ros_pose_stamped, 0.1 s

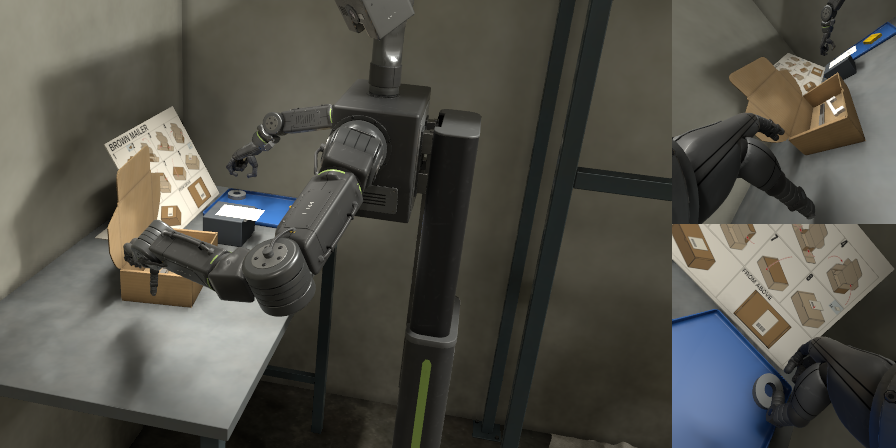R 525 -549 935, 1 0 -100, 99 10 1, 16, tips 14 19 90, 14 59 92, 5 37 63, -8 34 56, -18 33 50. L 465 235 1003, 21 -28 -94, -57 75 -35, 81, tips 12 11 103, 20 -89 104, 6 -89 105, -9 -34 56, -18 -33 51. Base. Camera -125 1455 1699, 16 -91 -39, -98 -20 7
right_pose: {position: {x: 0.5252, y: -0.5485, z: 0.9348}, orientation: {x: 0.670, y: 0.743, z: 0.006, w: 0.004}}
right_gripper: {position: 0.0158}
right_thumb: {thumb_x: 0.0138, thumb_y: 0.0193, thumb_z: 0.0904}
right_index: {index_x: 0.0141, index_y: 0.0587, index_z: 0.0916}
right_middle: {middle_x: 0.0053, middle_y: 0.0367, middle_z: 0.0627}
right_ring: {ring_x: -0.0084, ring_y: 0.0338, ring_z: 0.0556}
right_little: {little_x: -0.0181, little_y: 0.0326, little_z: 0.0498}
left_pose: {position: {x: 0.4648, y: 0.2351, z: 1.0028}, orientation: {x: -0.314, y: 0.933, z: -0.167, w: 0.054}}
left_gripper: {position: 0.0806}
left_thumb: {thumb_x: 0.0124, thumb_y: 0.0108, thumb_z: 0.1031}
left_index: {index_x: 0.0196, index_y: -0.0893, index_z: 0.1040}
left_middle: {middle_x: 0.0056, middle_y: -0.0894, middle_z: 0.1054}
left_ring: {ring_x: -0.0086, ring_y: -0.0338, ring_z: 0.0558}
left_little: {little_x: -0.0183, little_y: -0.0326, little_z: 0.0507}
base: {forward: 0.0000, left: 0.0000, turn_left: 0.000}

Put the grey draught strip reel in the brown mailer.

right_pose: {position: {x: 0.5236, y: -0.5656, z: 0.9290}, orientation: {x: 0.671, y: 0.741, z: 0.000, w: 0.001}}
right_gripper: {position: 0.0159}
right_thumb: {thumb_x: 0.0145, thumb_y: 0.0192, thumb_z: 0.0907}
right_index: {index_x: 0.0141, index_y: 0.0589, index_z: 0.0912}
right_middle: {middle_x: 0.0053, middle_y: 0.0360, middle_z: 0.0622}
right_ring: {ring_x: -0.0084, ring_y: 0.0338, ring_z: 0.0560}
right_little: {little_x: -0.0179, little_y: 0.0327, little_z: 0.0498}
left_pose: {position: {x: 0.4649, y: 0.2349, z: 1.0027}, orientation: {x: -0.314, y: 0.933, z: -0.167, w: 0.054}}
left_thumb: {thumb_x: 0.0125, thumb_y: 0.0102, thumb_z: 0.1038}
left_index: {index_x: 0.0195, index_y: -0.0895, index_z: 0.1040}
left_middle: {middle_x: 0.0056, middle_y: -0.0896, middle_z: 0.1054}
left_ring: {ring_x: -0.0088, ring_y: -0.0340, ring_z: 0.0563}
left_little: {little_x: -0.0180, little_y: -0.0325, little_z: 0.0510}
base: {forward: 0.0000, left: 0.0001, turn_left: 0.000}
